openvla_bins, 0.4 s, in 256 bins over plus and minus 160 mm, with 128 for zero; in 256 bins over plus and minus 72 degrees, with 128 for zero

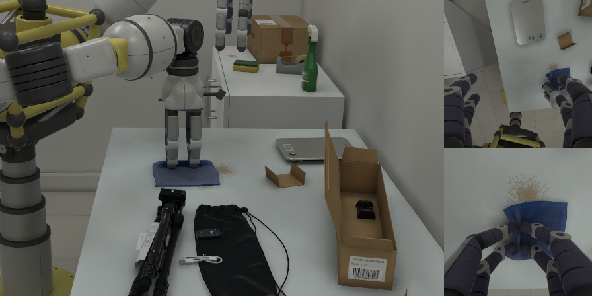R -108 30 1929, -2 96 29, 14 29 -95, 6, tips 29 -16 235, 29 16 235, -29 18 234, -29 -18 234. L 36 -324 2039, -3 94 35, -9 34 -94, 202, tips 29 117 235, 29 -117 235, -29 -117 235, -29 117 235. Camera 724, 3 -94 -35

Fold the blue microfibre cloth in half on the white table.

128 129 128 128 128 128 1 128 130 129 128 128 128 128 123 128 128 133 128 128 128 128 128 128 128 255 128 128 128 128 128 128 128 128 128 128 128 128
